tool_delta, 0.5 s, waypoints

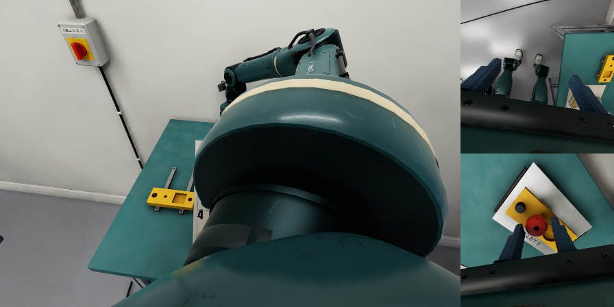R 20 516 656, 0 100 1, 66 -1 75, 43. L -350 295 84, 0 100 0, 38 0 93, 110. Base. Head -68 44. Camera 582, 0 70 71, 100 0 0

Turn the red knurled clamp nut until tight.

R500500500500500384506 B500500500
